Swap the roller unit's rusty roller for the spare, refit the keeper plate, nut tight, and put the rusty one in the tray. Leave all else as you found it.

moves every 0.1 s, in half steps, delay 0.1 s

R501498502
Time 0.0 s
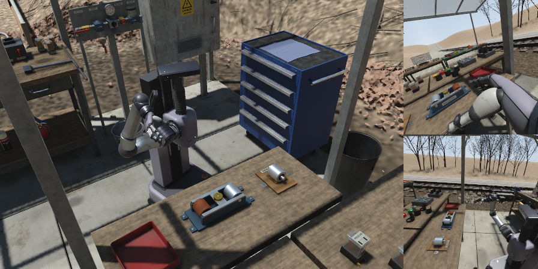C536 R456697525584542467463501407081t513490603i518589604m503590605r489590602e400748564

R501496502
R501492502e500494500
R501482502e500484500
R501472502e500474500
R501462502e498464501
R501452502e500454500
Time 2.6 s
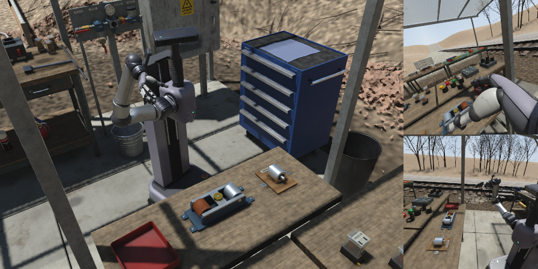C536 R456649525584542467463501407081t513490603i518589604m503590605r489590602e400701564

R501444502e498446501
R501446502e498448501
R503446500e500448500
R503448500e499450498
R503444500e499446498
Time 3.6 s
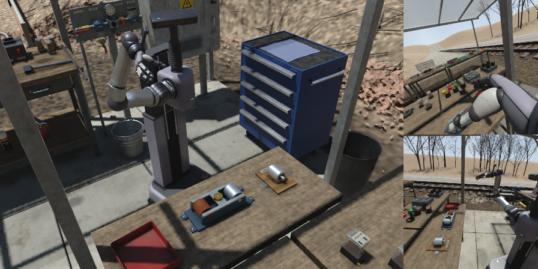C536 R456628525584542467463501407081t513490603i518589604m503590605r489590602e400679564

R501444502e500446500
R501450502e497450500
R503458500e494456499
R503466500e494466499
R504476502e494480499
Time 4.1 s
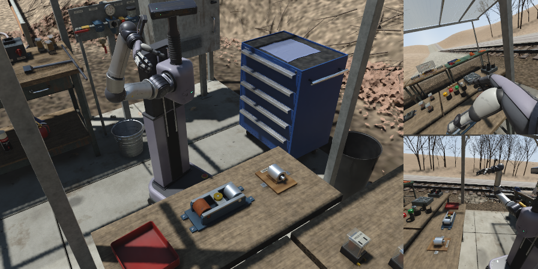C536 R456617525584542467463501407081t513490603i518589604m503590605r489590602e400669564

R503486503
hold
hold
hold
B501499500
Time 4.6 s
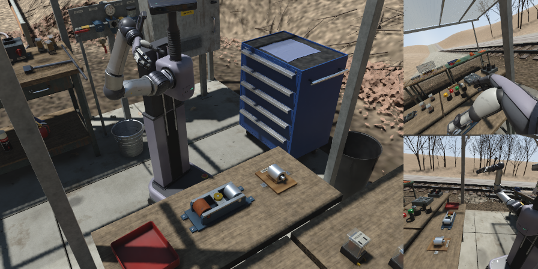C536 R456614525584542467463501407081t513490603i518589604m503590605r489590602e399666564

B505495500
B513488500
B522479499
B530471499
B537465499
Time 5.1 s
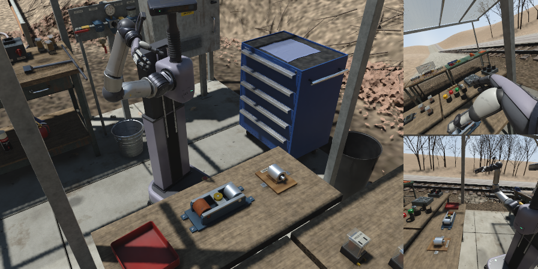C536 R456614518584542467463501407081t513490603i518589604m503590605r489590602e400666558

B542460499
B546456499
B548454499
B550453499
B549454498
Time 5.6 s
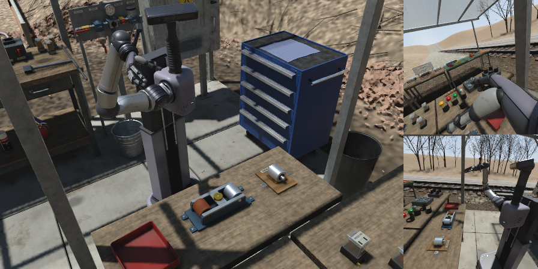C536 R457614488584542467462501407081t513490603i518589604m503590605r489590602e401666527

B547455498
B543459499
B538463499
B532470499
B525476499
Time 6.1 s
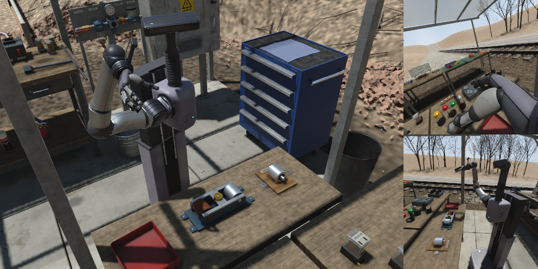C536 R458614452584542466462502408081t513490603i518589604m503590605r489590602e402666495

B517484500
B508492500
hold
hold
hold
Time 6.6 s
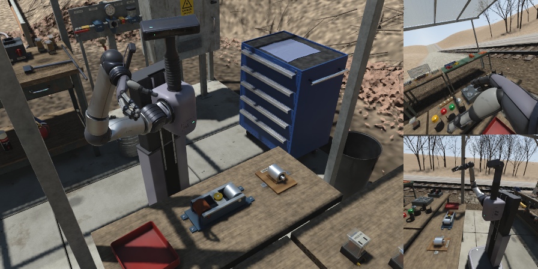C536 R458614445584542466462501408081t513490603i518589604m503590605r489590602e402666484

hold
hold
hold
hold
hold
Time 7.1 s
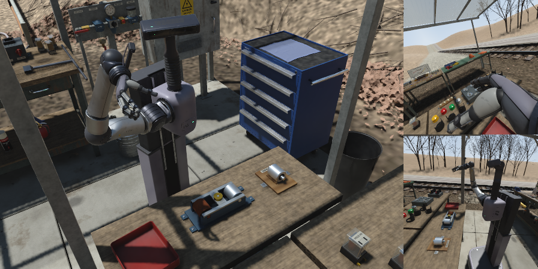C536 R458614445584542466462502408081t513490603i518589604m503590605r489590602e402666484

R508498504
R528500506498498504500
R565504514498494510500
R614510526497488515500e526466497
R661524539496484521500e540448498
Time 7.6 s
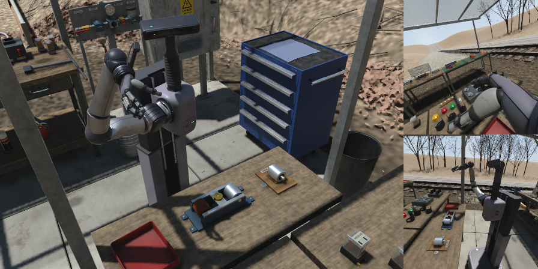C536 R463614446583544467463500407081t513490603i518589604m503590605r489590602e403665484

R699546555496480527500e552436501
R723578569497478534500e565426504
R735618580502478540500e577418509
R728662588505478545500e589414518
R706706588509484549500e597414527
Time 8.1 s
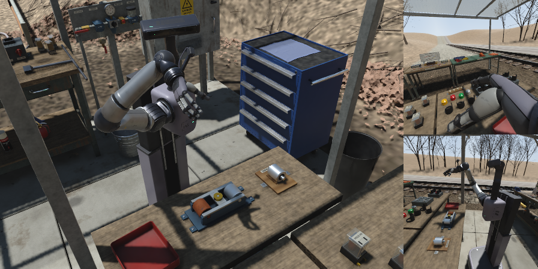C536 R503628458576560477477492403081t513490603i518589604m503590605r489590602e414652484

R665740580513490551500e603416538
R614762567516498554500e605420546
R558768549517508553500e604428555
R504758527518520550500e602438559
R459734507515530544500e596448564
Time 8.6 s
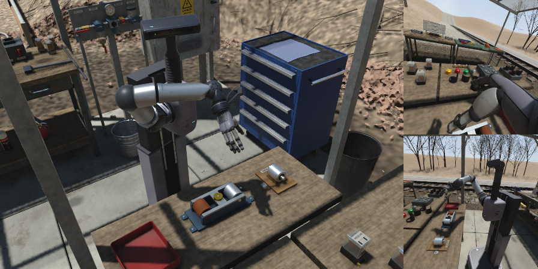C536 R529676472551585486483494402081t513490603i518589604m503590605r489590602e434636491

R426698491512536540500e589456565
R407660480507538533500e579466562
R400622475503538526500e567474557
R406588476499536521500e555482548
R421558479499530514500e542486538
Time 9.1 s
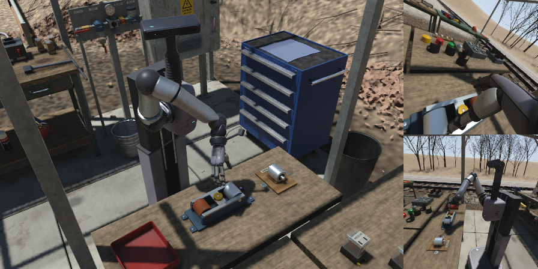C536 R514712469526595483462494408081t513490603i518589604m503590605r489590602e451627503

R445534486498522510500e529492526
R468518492e517496515
hold
hold
hold
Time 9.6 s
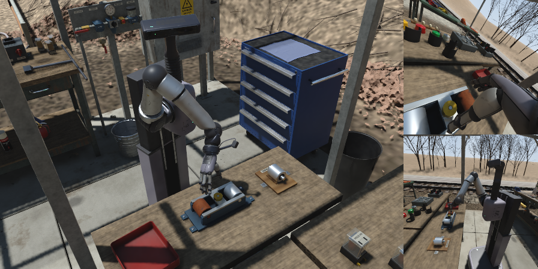C536 R505718466519596479452491413081t513490603i518589604m503590605r489590602e456626509

hold
hold
hold
R501496504
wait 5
Ri499500500m500489500r500496501
Ri497500500m500467492r500476499
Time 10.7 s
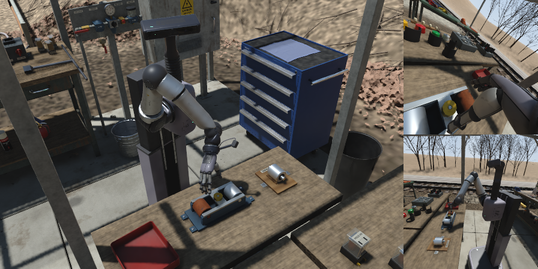C536 R505718467519596479452491413081t513490603i518589604m503590605r489590602e456626509

Ri496500500m501453473r501449481
Ri496500500m502461461r502451459
Rm502481467r504472459
Rr502493473
Rm500499494
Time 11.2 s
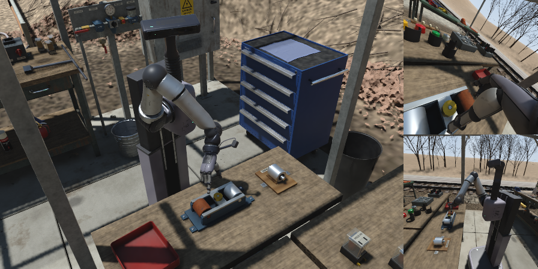C536 R505718467519596479452491413061t513490603i513588604m505539574r491535574e456626509

Rr500500495
R501500502501504502500t500506501i500494501
R504504502504512502500t500510499i500488494
R506508501507526502500t500512494i500488491
R507514499510542502500t500513488i500491487
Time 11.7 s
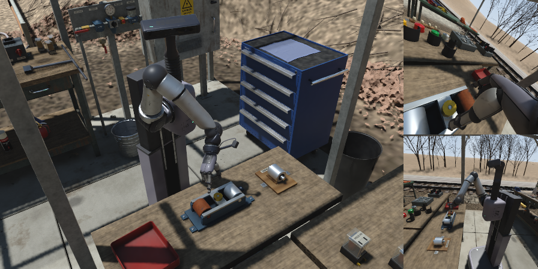C536 R505718467518596480451491413055t513493604i513583606m505537563r492534556e457626509

R507518499514558501500t500511490i500495493
R508522501517570502500t500511498i501490498m500500498r500500499
R508524501520574502500t500501497i500498497m500500499r499500500
R510526500518576503500t500505499i500495499
R509526498518576503500t500495498i500504498m500500501r500500501
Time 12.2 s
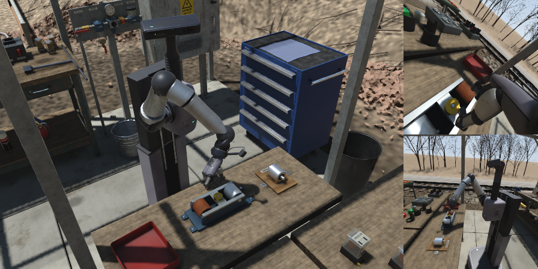C536 R506721466511598483425497434027t513512595i513566594m505537562r492534555e465631504

R509526498518578503500t500499498i500502499
R507524499520578502500
R507524499520576502500
R507524499517570502500t500500499
R504522499514558501500
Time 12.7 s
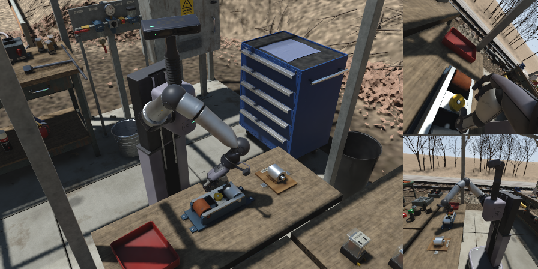C536 R507727466502600494401501485029t513510591i513568592m505537563r492534556e473641496

R504524499511542501500e518534480
R501526502506526501500e516526487
R501530502
R501532502
R501528502
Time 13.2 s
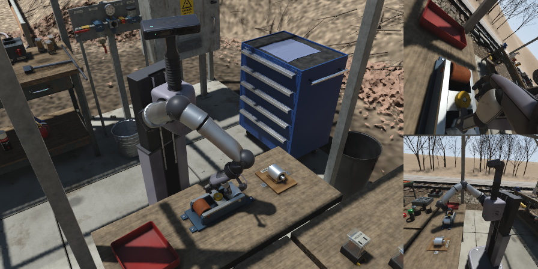C536 R508732466500600500401500514029t513510591i513568592m505537563r492534556e476648491

R500518503
hold
hold
R500500503
hold
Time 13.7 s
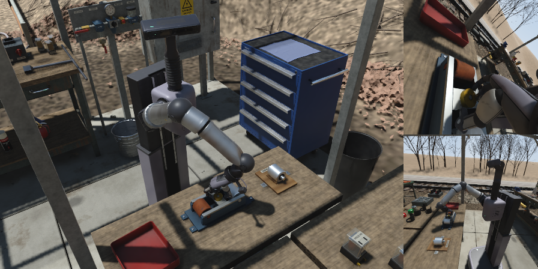C536 R508736466500600500401500514029t513510591i513568592m505537563r492534556e477650491

hold
Rt500505500i500495500
hold
Ri501495500
Rt501503500i501495500
Ri501495500
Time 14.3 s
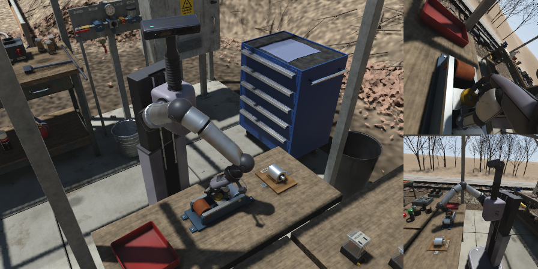C536 R508736466500600500401500514022t513515591i514563592m505537563r492534556e477650491

Ri500495500
Rt500499500i500498499r500500499
Rt500504499i501494497m500500498r500500498
Rt500510497i502489495m500500497r500500497
Rt500512497i502488495
R501498502500494500500t501512497i503486495m500500497r500500498
R501498502500478500500t501513496r500500498
R501498502500452500500m500500497r500500498
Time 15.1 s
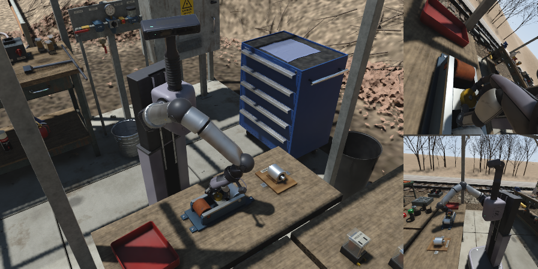C536 R508736466500600500401500513019t513517591i515559591m505537559r492534552e477650491

R500498500500416500500i501486494r500500498
R499498498500384500500e483456527
R499498498500364500500m500500498r500500498
R499498498498354501500
R499498498500352503500
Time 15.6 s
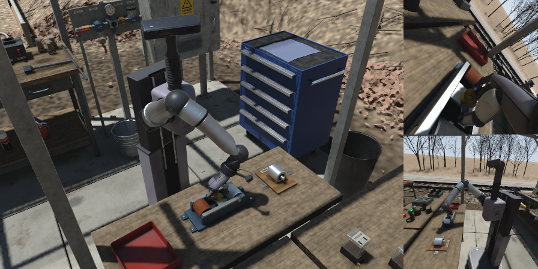C536 R508736466500600500413500451019t513517591i514559592m505537556r492534550e475644494

R500498497500352503500m500500498r500501498e439450516
R500498497501352502500
R500498497500352500500
R500498497500352500500
R502498496500350500500m500501499r500501499
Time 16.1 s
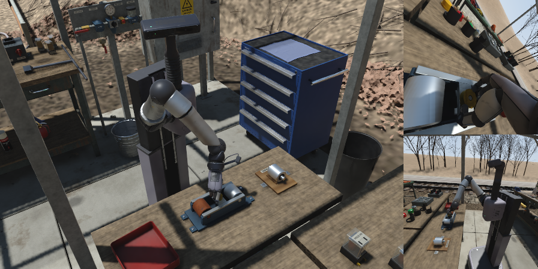C536 R508736465500600500495500400019t514516591i514559592m505537553r492535547e463635497

R503500497500350500500
R503500497500350500500
R504500499499352498500
R504500499499352498500
R504500499497352500500
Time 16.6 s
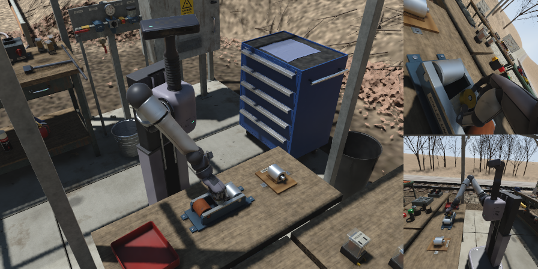C536 R508736465500600500576500435019t514516591i514559592m505538553r492536547e444635492

R504500499497352500500e500532469
R504500499498352501500
R503500500500352500500
R503500500500352500500
R503500500500352500500e560558459
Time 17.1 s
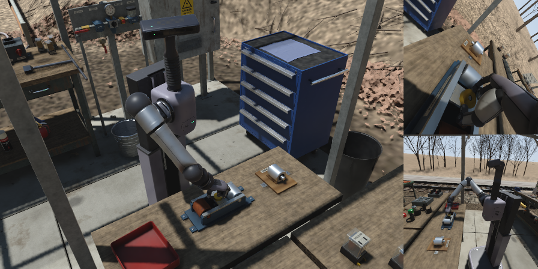C536 R508736466500600499596500529019t514516591i514559592m505538553r492536547e443641486

R503500500500352500500
R501500502500352500500
R501500502503352500500
R501500502503352500500
R501500502501352502500e591536511
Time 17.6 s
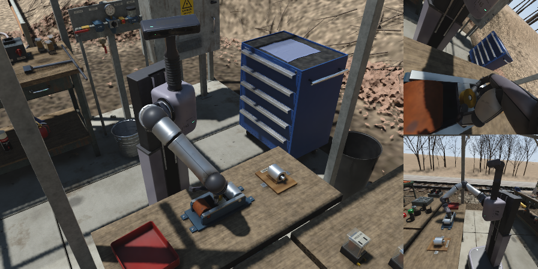C536 R508736466501600499516501599019t515516591i514559592m505538553r492536547e456651480

R501498502501368502500
R501498502501410502500
hold
R501498502502482499500
hold
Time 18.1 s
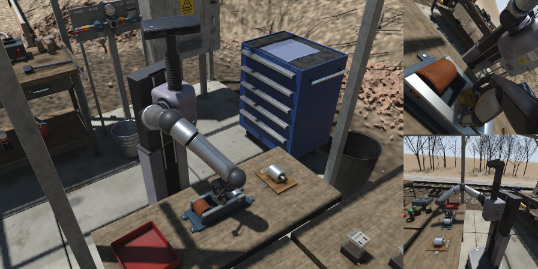C536 R508736466500600500450500587019t514517591i514559592m505538553r492536547e469656482

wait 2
Rt500508497i502491497
R501498502500502500500t500501500i500498500
R503498500500516500500t500499500i500501500
R503498500500536500500t500497500i500502500
R503498500498572501500t499496500i499503500
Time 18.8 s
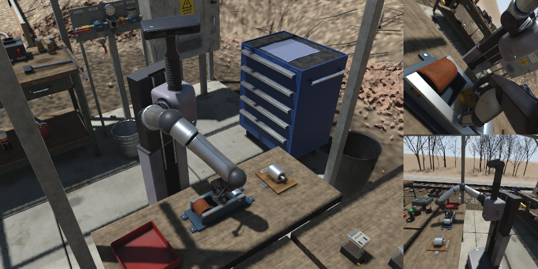C536 R508736466501600501450500587020t514517591i514561592m505538553r492536547e469656482

R501498502498604501500t499494500i499506499m500500501r500499501
R501498502500628500500t498496500i499507499m500499505r500499504
R501498502500638500500i500505499m500500505r500498505e418464497
R501498502502642499500t500500499i500501499m500500505r500498505
R500498500502642499500i500499500m500500505r500499505
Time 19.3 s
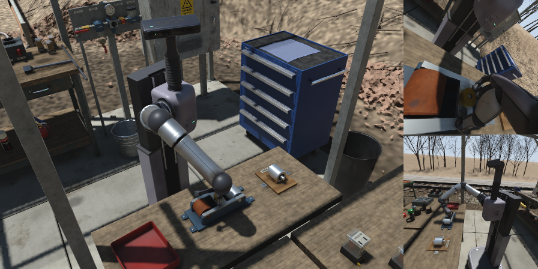C536 R509736466500600499513501599030t513510591i513569591m505537556r492534550e459653480

R500498500502642499500r500500504e422448525
R499498498502642499500m500499503
R499498498500644500500
R499498498500644500500
R497498500500644500500
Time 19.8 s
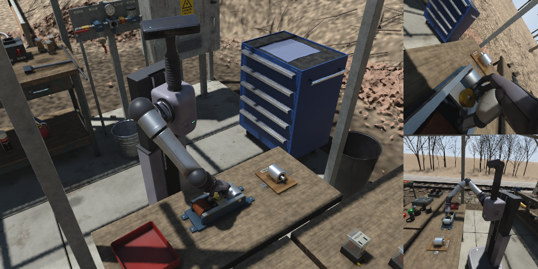C536 R509736465501600500589500545028t513511590i513568591m505536562r492533555e444643484

R496498498500642500500
R494498499498642501500
R494500499498642501500e524474527
R494500499498642501500
R494500499498642501500e574482528
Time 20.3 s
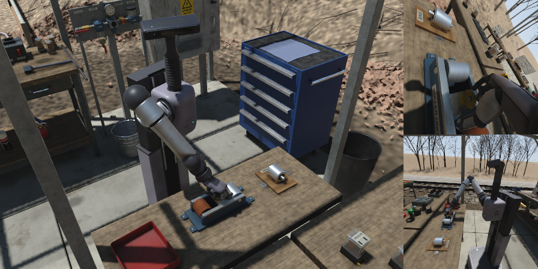C536 R509736465500600500588500452028t513511590i513568591m505536562r492533555e442635491

R493500501498642501500
R494500502498644501500
R497500505498644501500
R498500507500644503500
R498500510501642502500
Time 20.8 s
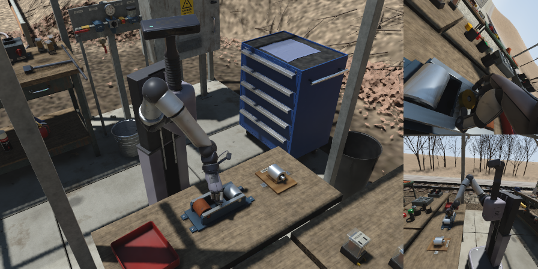C536 R508736465500600500510500401028t513511590i513568591m505536562r492533555e459633497

R498500510501642502500
R498500510501642502500
R500500510501642502500
R502500509501642502500
R502500509500642500500
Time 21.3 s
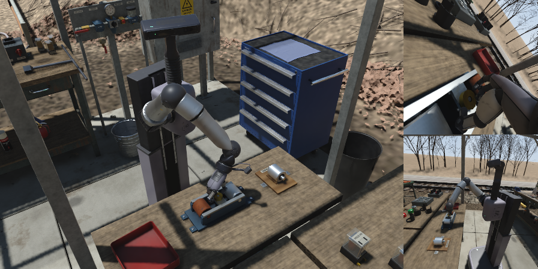C536 R507736465500600500424500435028t513511590i513568591m505536562r492533555e473640497

R502500506500642500500
R502500506500634500500e497558448
R501500504502598499500
R500498503501556502500
R500498503500524500500
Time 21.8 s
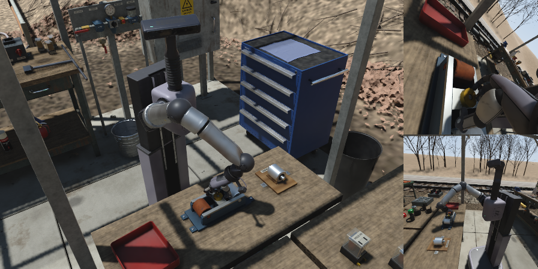C536 R508736466500600500401500515028t513511590i513568591m505536562r492533555e476651489

R501498504500508500500
hold
hold
Rt500503500i501496500
Rt500505500i500495500
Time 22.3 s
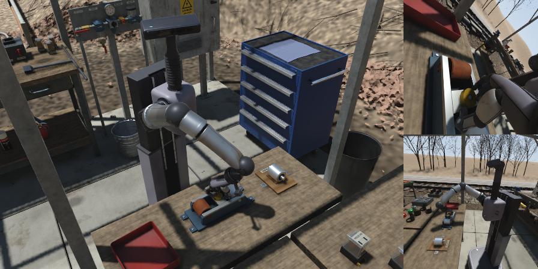C536 R508736466500600501405500531028t513511590i513568591m505536562r492533555e475653488

Ri500495500
Rt501503500i501495500
Rt501502500i501495500
Rt500497500i500497500
Rt499501500i500497499
Rt500505499i501495498m500500498r500500498
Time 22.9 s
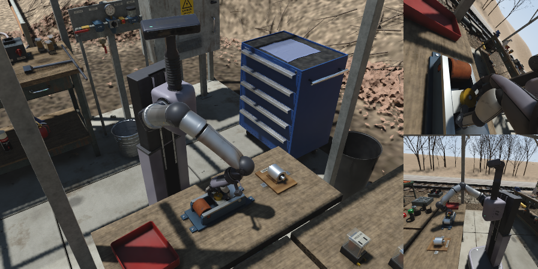C536 R508736466500600501405500531022t513514591i514561592m505536562r492533555e475653488

R501498502500492500500t500508498i501492496m500500497
R498498501500456500500t501507498i501492497r500500497
R498498501500412500500t501509498i501490497m500500497
R498496501500378500500r500500498
R497496500498362501500m500500497r500500498
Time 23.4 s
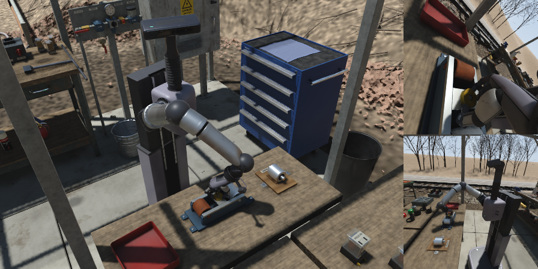C536 R507736466500600501400500506019t514516591i514560591m505536558r492533552e475651489

R499498498500356500500i502490497r500500498
R499498498500354500500
R499498498500354500500m500500498r500500498
R500498497500354500500e432454511
R500498497500354500500
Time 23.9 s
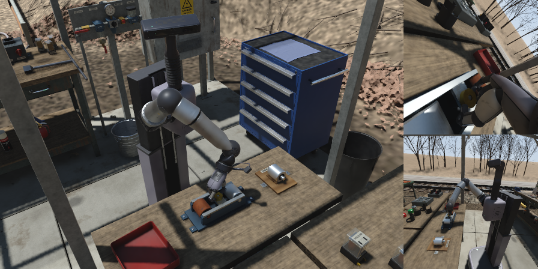C536 R507736466500600500439500421019t514516591i514559592m505536555r492534549e469642492

R500498497500352500500m500501498r500501499
R502498499500352500500
R502498499500352500500
R503498500500354500500
R503498500500354500500r500501499
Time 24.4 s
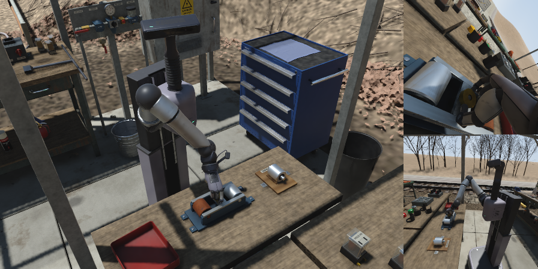C536 R507736465500600500524500403019t514516591i514559592m505537553r492534548e451636492

R503500500500354500500
R504498502499354498500
R504498502499354498500
R504498502500354500500
R503498503500352500500e545522479
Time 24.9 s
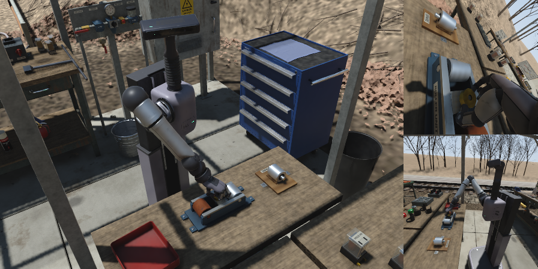C536 R508736465501600500597499477019t514516591i514559592m505537553r492535547e440637490

R503498503498352501500
R503498503498354501500
R501498504500354500500
R500500503501354502500e573556469
R500500503501354502500
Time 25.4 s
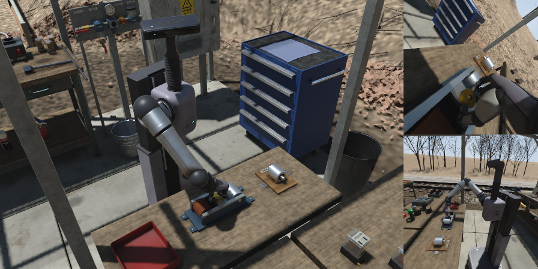C536 R508736466501600499572500569019t514517591i514559592m505537553r492535547e449643485

R500498503500354503500
R498498504501354502500
R498498504500354500500
R498498504500362500500e575526516
R500498503500398500500
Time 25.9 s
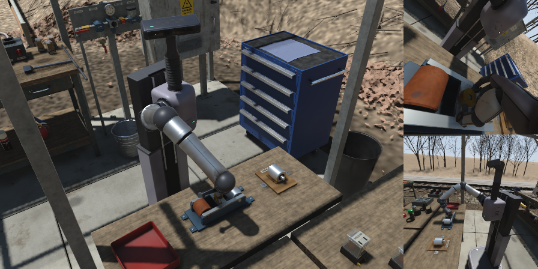C536 R508736466501600500491500600019t514517591i514560592m505537553r492535547e465653482

hold
hold
R498498501500492500500
hold
hold
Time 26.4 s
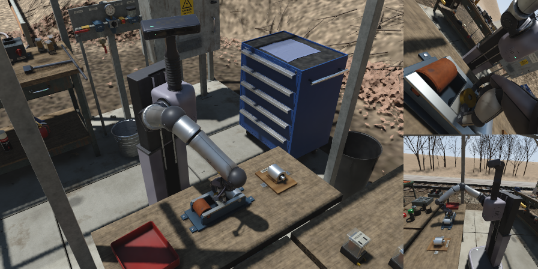C536 R508736466501600501449500586019t514517591i514560592m505537553r492535547e472655484

Rt500506498i501492497r500501500
R500498503500504500500t500502499i500497499r500501500
R501496502500516500500t500499500i500501500r500499500
R501496502500536500500t500498500i500502500r500499500
R501498502500570500500t499496500i500503500
R501498502500604500500t499495500i500504500
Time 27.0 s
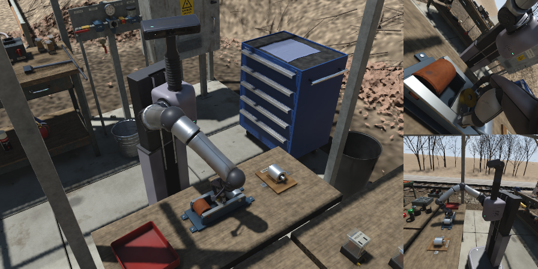C536 R508736466500600501458500591022t514515591i514562592m505537553r492535547e471655484

R500498500500628500500t498494500i499506499m500499504r500499504
R500498500500638500500t499498499m500500505e422462496
R500498500500642500500i499502499m500500505r500499505
R501498502500642500500m500500505r500500505
R501498502500642500500m500500504r500500504e426446524
